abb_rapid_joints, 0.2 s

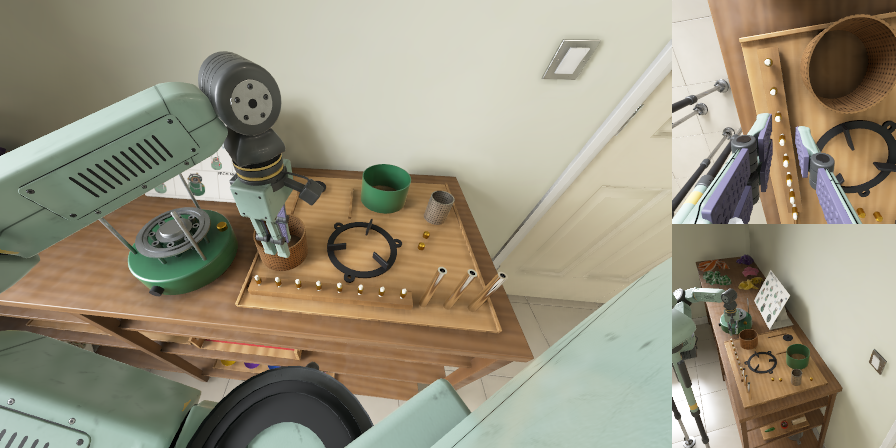R joints -55 107 57 128 55 103 51, 520 -78 176, 0 -1 -100, 73 -68 0, 22. Torso joints 606. Base. Head -28 46. Camera 227 -38 507, 61 -33 -72, -47 -88 0
MoveAbsJ [-55.2,106.8,56.7,128.0,55.3,103.4,50.6], vmax, fine, tool0;
g_MoveTo 22.3;
Set_torso [606.4];
Set_base [0.0,0.0,0.0];
Set_head [-28.0,46.0];

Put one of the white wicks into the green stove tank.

MoveAbsJ [-64.6,106.6,59.3,128.3,57.5,102.0,54.4], vmax, fine, tool0;
Set_torso [605.1];
Set_base [-0.2,0.0,0.0];
